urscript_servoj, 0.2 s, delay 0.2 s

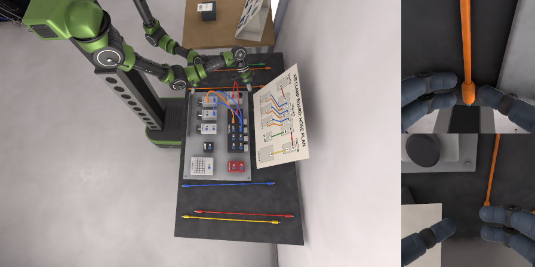R joints -21 28 73 -41 -92 -73, 681 -77 940, 33 9 -94, -11 99 5, 24, tips 0 -21 130, 12 20 130, -12 20 131. L joints -32 -3 95 41 -89 125, 306 -25 824, -34 8 -94, -10 -99 -5, 21, tips 0 19 129, 12 -20 130, -12 -19 130. Torso joints 701. Base. Camera 534 -768 2014, -12 33 -94, 99 5 -11
servoj([-0.3599, 0.4876, 1.2664, -0.7069, -1.6051, -1.2661]) # right
rq_move(206) # right
set_thumb([0.000, -0.021, 0.130]) # right
set_index([0.012, 0.020, 0.130]) # right
set_middle([-0.012, 0.020, 0.131]) # right
servoj([-0.5627, -0.0507, 1.6493, 0.7198, -1.5524, 2.1762]) # left
rq_move(212) # left
set_thumb([0.000, 0.019, 0.129]) # left
set_index([0.012, -0.020, 0.130]) # left
set_middle([-0.012, -0.019, 0.130]) # left
set_torso([0.701])
set_base([0.000, 0.000, 0.0000])

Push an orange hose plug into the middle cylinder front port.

servoj([-0.3599, 0.4876, 1.2673, -0.7069, -1.6061, -1.2668]) # right
rq_move(205) # right
set_thumb([0.000, -0.022, 0.130]) # right
set_index([0.012, 0.020, 0.131]) # right
servoj([-0.5649, -0.0501, 1.6467, 0.7169, -1.5515, 2.1776]) # left
rq_move(242) # left
set_thumb([0.000, 0.011, 0.130]) # left
set_index([0.012, -0.012, 0.131]) # left
set_middle([-0.012, -0.011, 0.130]) # left
set_base([0.000, 0.000, -0.0001])
